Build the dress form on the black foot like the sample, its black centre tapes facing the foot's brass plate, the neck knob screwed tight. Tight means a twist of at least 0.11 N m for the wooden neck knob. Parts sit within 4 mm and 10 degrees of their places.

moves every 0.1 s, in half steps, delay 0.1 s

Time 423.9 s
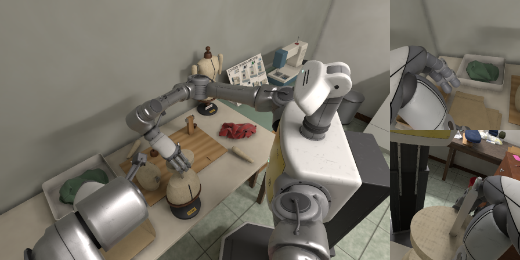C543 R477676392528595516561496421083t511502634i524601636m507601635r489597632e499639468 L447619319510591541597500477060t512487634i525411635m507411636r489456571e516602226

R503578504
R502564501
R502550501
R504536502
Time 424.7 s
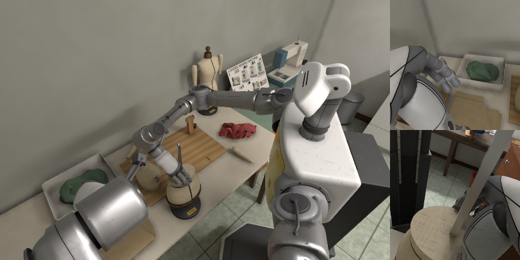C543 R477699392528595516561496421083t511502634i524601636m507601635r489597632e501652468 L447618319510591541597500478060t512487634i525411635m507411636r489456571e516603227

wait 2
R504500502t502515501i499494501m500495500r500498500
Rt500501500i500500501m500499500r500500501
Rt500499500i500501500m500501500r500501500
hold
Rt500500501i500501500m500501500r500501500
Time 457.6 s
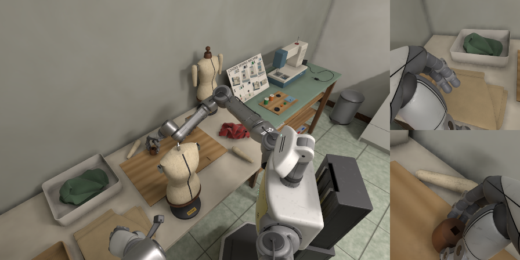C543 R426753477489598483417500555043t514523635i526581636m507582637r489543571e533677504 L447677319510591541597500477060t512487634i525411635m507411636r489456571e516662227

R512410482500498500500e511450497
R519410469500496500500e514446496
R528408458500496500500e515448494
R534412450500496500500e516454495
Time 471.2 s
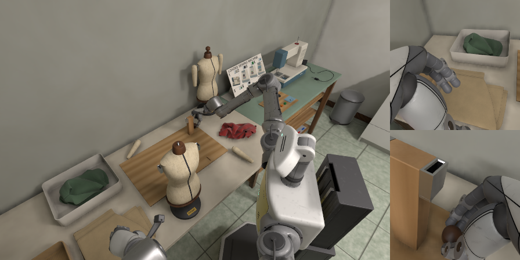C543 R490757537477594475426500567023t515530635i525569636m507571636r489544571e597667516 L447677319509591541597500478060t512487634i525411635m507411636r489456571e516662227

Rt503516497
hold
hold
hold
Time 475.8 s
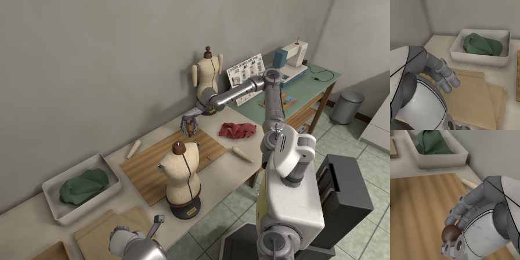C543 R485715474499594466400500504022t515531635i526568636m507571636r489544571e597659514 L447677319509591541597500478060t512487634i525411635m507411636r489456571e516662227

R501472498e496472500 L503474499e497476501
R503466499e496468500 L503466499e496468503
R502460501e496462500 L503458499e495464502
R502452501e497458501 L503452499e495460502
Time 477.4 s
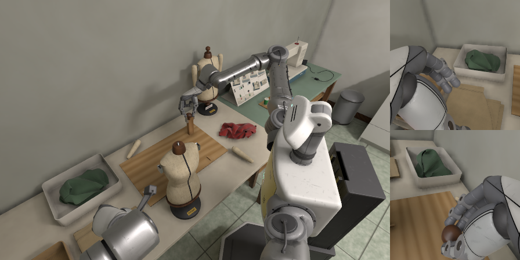C543 R485681474499594466400500504022t515531635i526568636m507571636r489544571e597628513 L447643319510591541597500477060t512487634i525411635m507411636r489456571e515631227

R503460499e496458500 L502460501e496460503
R501462498e495462502 L503462499e495462502
R501456498e495458502 L503456499e495460502
R503454499e496456500 L503452499e495456502
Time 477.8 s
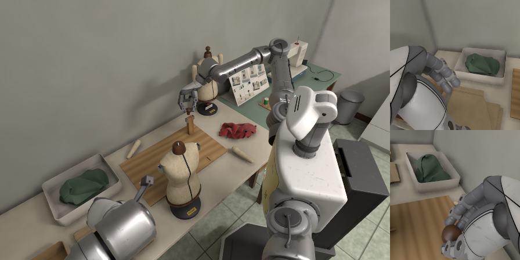C543 R485673474499594466400500504022t515531635i526568636m507571636r489544571e597619513 L447635319510591541597500478060t512487634i525411635m507411636r489456571e515622227

R503452499e497456501 L503454499e496456503
R504454500e497456501 L503456499e495458502
R503454499e496454500 L503454499e495456502
R502454501e496454500 L503454499e495456502
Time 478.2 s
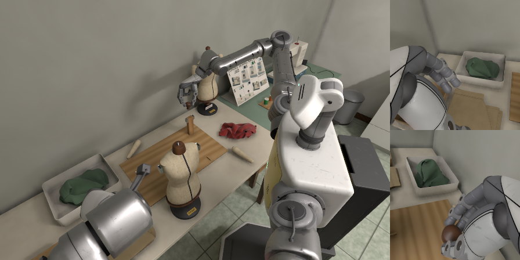C543 R485663474499594466400500504022t515531635i526568636m507571636r489544571e597610513 L447625319510591541597500477060t512487634i525411635m507411636r489456571e515613227

R500454500e496456500 L503454499e496456503
R503458499e496460500 L503458499e496460503
R503462499e496462500 L503462499e497464501
R503464499e497462501 L503462499e496464500
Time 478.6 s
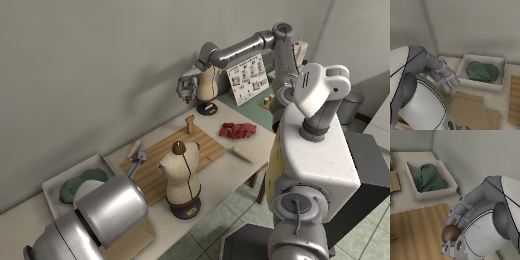C543 R484655474499594466400500504022t515531635i526568636m507571636r489544571e597601513 L447617319510591541597500477060t512487634i525411635m507411636r489456571e515604227

R503458499e495460502 L503460499e495462502
R503456499e496458500 L503456499e495458502
R503456499e496458500 L503456499e495460502
R503456499e496458500 L503456499e495460502
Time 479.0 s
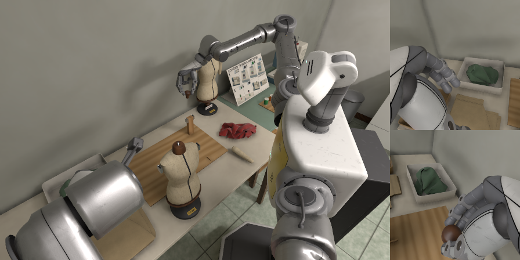C543 R484647474499594466400500504022t515531635i526568636m507571636r489544571e597593513 L447609319510591541597500477060t512487634i525411635m507411636r489456571e515596227

R503458499e495458502 L503458499e496460500
R503464499e495456502 L503464499e500458500
R503472499e495462502 L503472499e500464500
R503478499e495476502 L503480499e498476499
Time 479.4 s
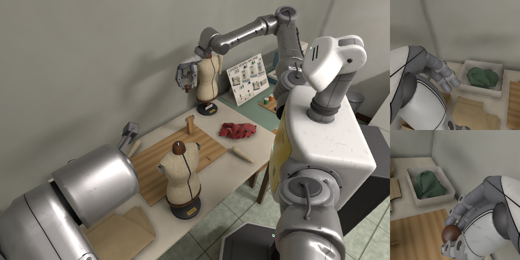C543 R485639474499594466400500504022t515531635i526568636m507571636r489544571e597584513 L447601319509591541597500478060t512487634i525411635m507411636r489456571e516587227

Re495490502
R503496499
hold
hold
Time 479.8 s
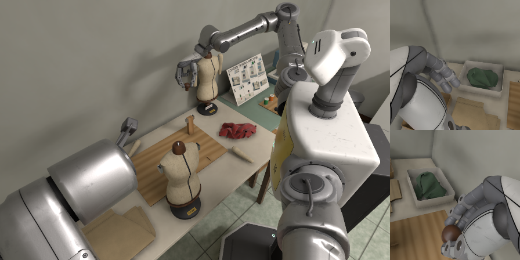C543 R484637474499594466400500504022t515531635i526568636m507571636r489544571e597581514 L447599319510591541597500478060t512487634i525411635m507411636r489456571e516584227

R503496495 L505496498
R501496473500492500500
R498494449500482500500
R495492422500474500500 L501498498
R491490404500470500500
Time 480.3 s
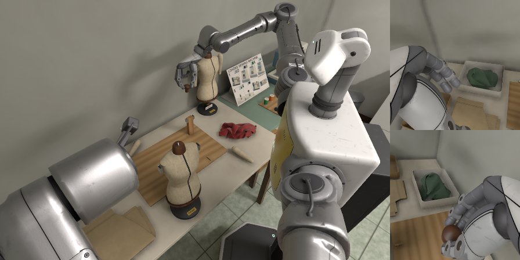C543 R484637469501594466400500498022t515531635i526568636m507571636r489544571e594581514 L447599319509591541597500478060t512487634i525411635m507411636r489456571e516584226

R491492395500468500500e430486498
R491490395499468502500
R494490394497466501500
R496490395498466499500
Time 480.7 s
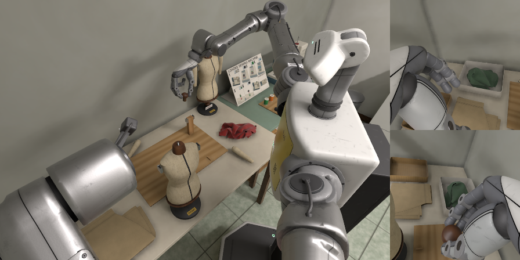C543 R482635449508594467403500476022t515531635i526568636m507571636r489544571e581578514 L447599319510591541597500478060t512487634i525411635m507411636r489456571e516584227

R494490394500466500500
R491492395500468500500e407486479
R491492395497470501500e404486470
R494492394497470501500e405488466
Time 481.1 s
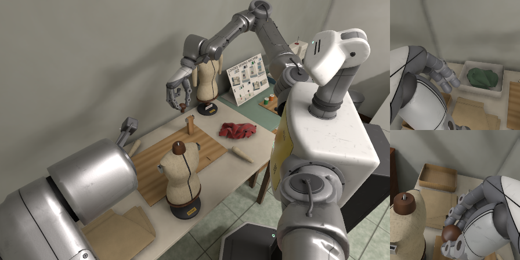C543 R481634427516594470411501454022t515531635i526568636m507571636r489544571e563576511 L447599319509591541597500478060t512487634i525411635m507411636r489456571e516584227

R495500397498476499500e407492462
R495506401500486500500
R498510412499494502500
R499510427
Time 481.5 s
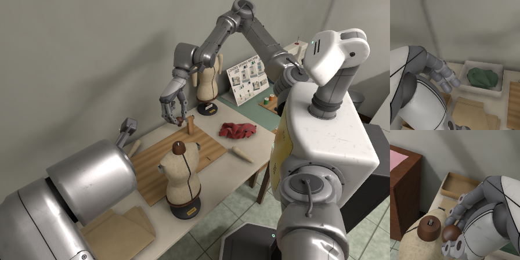C543 R479634406522594473420501440022t515531635i526568636m507571636r489544571e544574503 L447599319510591541597500478060t512487634i525411635m507411636r489456571e516584227

R500508445
R501506462
R502504480
hold
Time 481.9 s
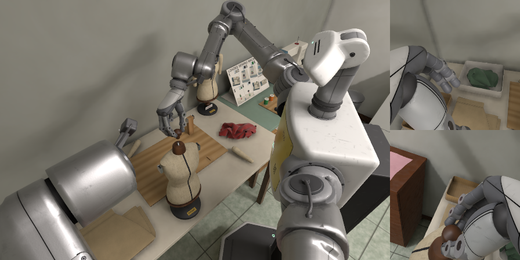C543 R478636393521594473421500439022t515531635i526568636m507571636r489544571e534574497 L447599319510591541597500478060t512487634i525411635m507411636r489456571e516584226

hold
R504498502
R504500502
R504508502504500502500e496496495
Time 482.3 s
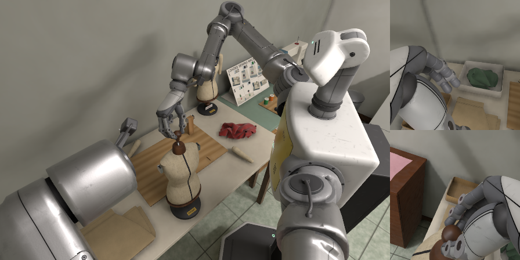C543 R478636392521594473421500439022t515531635i526568636m507571636r489544571e533574497 L447599319510591541597500477060t512487634i525411635m507411636r489456571e516584226

R504516502509500505500
R502518501
R502514501504500505500
R503512504
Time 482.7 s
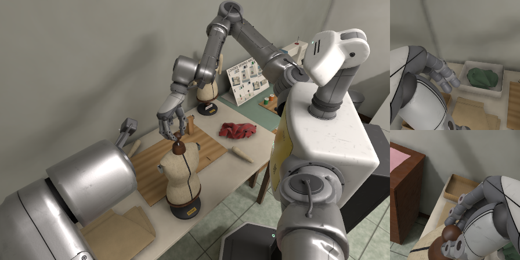C543 R478639392519595476421501439022t515531635i526568636m507571636r489544571e532574496 L447599319510591541597500478060t512487634i525411635m507411636r489456571e516584226

R505510503
R505510503
R504512502
hold
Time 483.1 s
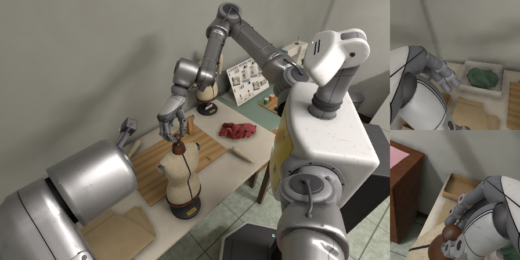C543 R478641392518596477421500439021t515532635i527568636m507570636r489544571e531575496 L447599319509591541597500477060t512487634i525411635m507411636r489456571e516584227

hold
hold
R504500502
R505500503500502500500
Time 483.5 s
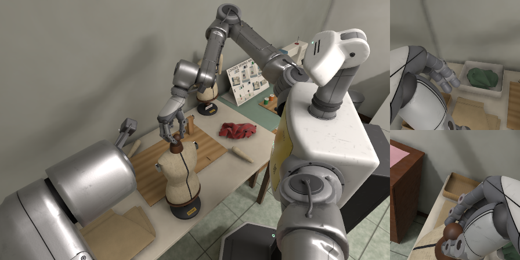C543 R477643392518596477421500439019t516533635i527568636m507569636r489544571e531576496 L447599319510591541597500478060t512487634i525411635m507411636r489456571e516584227

R505500503500516500500
R504500505500530500500
R505500503500538500500
R505500503498538499500
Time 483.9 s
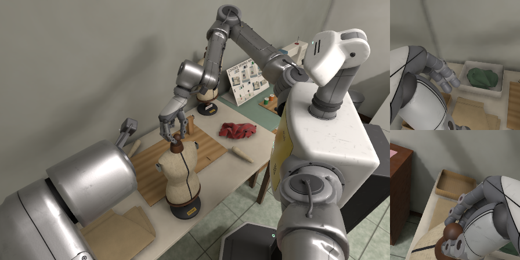C543 R478642392515596475413501450019t516533635i527568636m507569636r489544571e531577497 L447599319510591541597500478060t512487634i525411635m507411636r489456571e516584227

R506500501498534499500
R504502497500530500500e494462481
R504502497500528500500e507384445
R505498498500530500500e520328409
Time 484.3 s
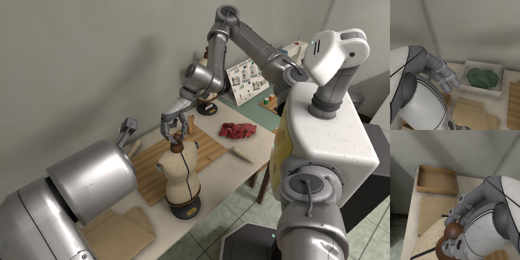C543 R478643392509596472404501472019t516533635i527567635m507569636r489544571e530577496 L447599319510591541597500478060t512487634i525411635m507411636r489456571e516584226

R508498502500532500500e524338394
R506498506502524501500e515400424
Re504460463
R502502508501504498500
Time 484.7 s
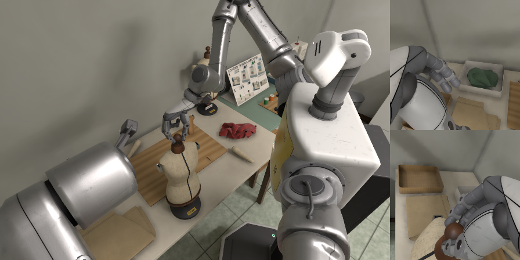C543 R478642391503596471401500490019t516534635i527567635m507569636r489544571e534548479 L447599318509591541597500478060t512487634i525411635m507411636r489456571e516584227

hold
hold
hold
L510506519507502504500
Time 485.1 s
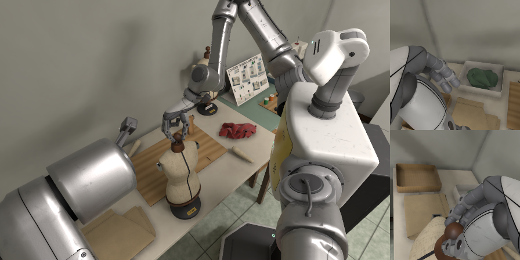C543 R478643393504596471400501491018t516534635i527567635m507569636r489544571e534546478 L447599319510591541597500477060t512487634i525411635m507411636r489456571e516584227

R503500499 L512516545516506509500
L514526569523510512500
L516532584528510515500
L516536591532510517500
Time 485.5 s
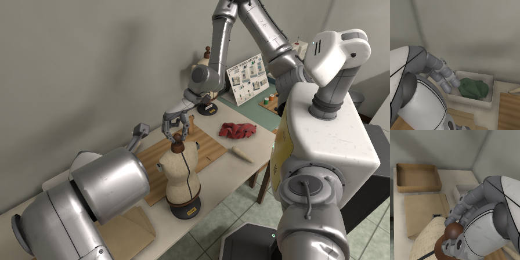C543 R478643392504596471400501491018t516534635i527567635m507569636r489544571e534546477 L449603329506586551596509473060t512487634i525411635m507411636r489456571e516585226

L518538592533512518500
L520542588532514520500
L520548584531514519500
L525560571528516520500e464540512
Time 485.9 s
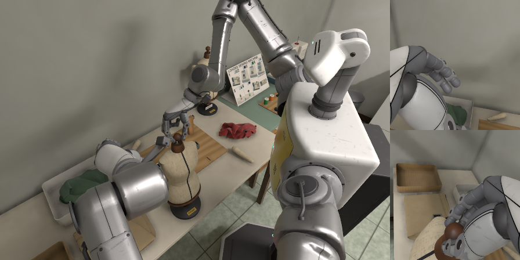C543 R478643392504596471400501491018t516534635i527567635m507569636r489544571e534546477 L451611348501573568591528469060t512487634i525411635m507411636r489456571e511591227

L531574556527518522500
L536588529520520522500
L541596504514520521500
L538596484507518520500
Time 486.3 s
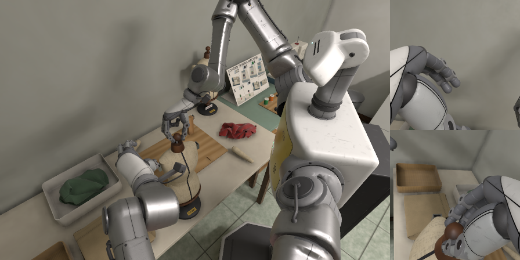C543 R478643392504596471400501491018t516534635i527567635m507569636r489544571e534546477 L457627357501561579581546464060t512487634i525411635m507411636r489456571e506600228

L537592475504518518500
L534584475501516514500
L530572482500514512500
L523556487501510510500
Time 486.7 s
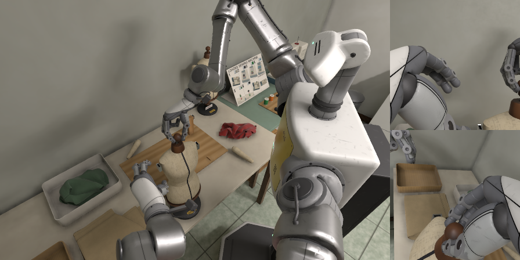C543 R478643392504596471400501491018t516534635i527567635m507569636r489544571e534547477 L464645352503559581570556456060t512487634i525411635m507411636r489456571e509601226

L517540489501508507500
L512522495
L507506499499502502500
hold
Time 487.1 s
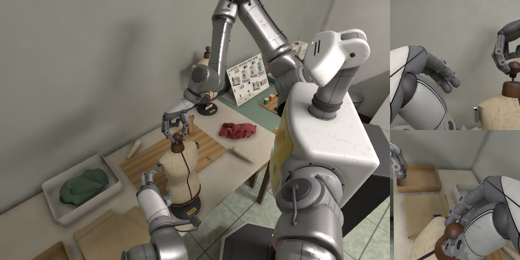C543 R478643392504596471400501491018t516534635i527567635m507569636r489544571e534546477 L466652349504558581566560454060t512487634i525411635m507411636r489456571e509604226

hold
hold
hold
R504496502
R504492502
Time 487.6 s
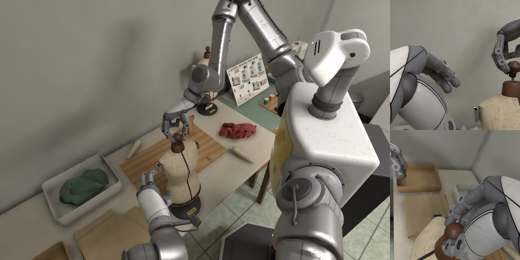C543 R478643392504596471400501491018t516534635i527567635m507569636r489544571e534547477 L466652350504558581565560454060t512487634i525411635m507411636r489456571e509604226

R504490502496500498500
R503490504492500498500
R502492505487502495500
R501496507482504490500
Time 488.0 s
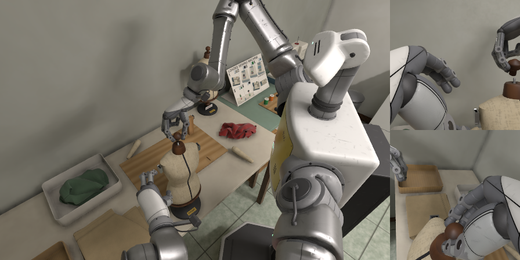C543 R478641392505595469400502491018t516534635i527567635m507569636r489544571e536546478 L466652349504558581565560454060t512487634i525411635m507411636r489456571e509604226

R501498507477506488500
R502498505475506487500
R502498505474504486500
R502498505474504486500
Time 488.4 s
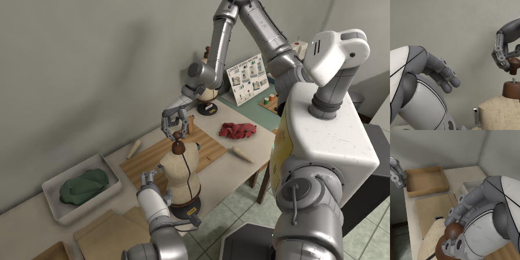C543 R478641392511589455401509494018t516534635i527567635m507569636r489544571e538551484 L466652350504559581565560454060t512487634i525411635m507411636r489456571e509604226

R501498507475504487500
R501500507479506488500
R500498504480504491500
R503500504483504493500 L504498502
